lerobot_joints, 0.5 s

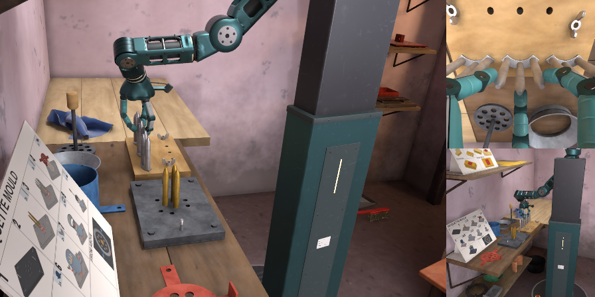R joints -76 34 50 -36 -101 -66, 249 416 109, 0 0 -100, -77 63 0, 45, tips 0 -43 153, 36 21 152, -6 4 153. Torso joints 833. Base. Camera -863 740 539, 80 -45 -39, -46 -89 8
{"j1.pos": -76.0, "j2.pos": 33.6, "j3.pos": 50.3, "j4.pos": -36.3, "j5.pos": -101.0, "j6.pos": -66.3, "grip.pos": 30, "thumb_x.pos": 0.0, "thumb_y.pos": -43.3, "thumb_z.pos": 152.5, "index_x.pos": 36.2, "index_y.pos": 20.9, "index_z.pos": 152.4, "middle_x.pos": -6.4, "middle_y.pos": 3.7, "middle_z.pos": 152.8, "t1.pos": 833.4, "forward.pos": 0.0, "left.pos": 0.0, "turn_left.pos": 0.0}

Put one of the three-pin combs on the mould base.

{"j1.pos": -76.3, "j2.pos": 31.7, "j3.pos": 60.1, "j4.pos": -37.3, "j5.pos": -107.2, "j6.pos": -70.0, "grip.pos": 20, "thumb_x.pos": 0.0, "thumb_y.pos": -17.3, "thumb_z.pos": 144.5, "index_x.pos": 7.1, "index_y.pos": 3.9, "index_z.pos": 140.3, "middle_x.pos": 20.6, "middle_y.pos": -12.3, "middle_z.pos": 129.8, "t1.pos": 833.5, "forward.pos": 0.0, "left.pos": 0.0, "turn_left.pos": 0.0}
